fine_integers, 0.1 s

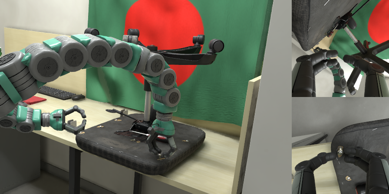R 657 -588 82, 0 0 -100, 28 96 0, 15, tips 0 -17 129, 12 16 131, -12 15 130. L 681 -235 152, 58 -82 1, 58 42 70, 11, tips 0 15 130, 12 -13 131, -12 -14 131. Camera -406 -931 591, 90 36 -25, 39 -92 7
65713,-58757,8199,-4409,-31080,15,1538,0,-1712,12919,1152,1561,13051,-1151,1513,13039,68073,-23525,15219,11915,10171,-1432,1104,0,1474,12966,1152,-1329,13052,-1151,-1350,13100

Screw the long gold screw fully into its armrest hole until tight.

65719,-58393,8299,4194,-31113,25,1573,0,-1760,12950,1151,1570,13000,-1152,1508,13062,68069,-23526,15224,11915,10171,-1431,1087,0,1484,12970,1152,-1356,13067,-1152,-1363,13094
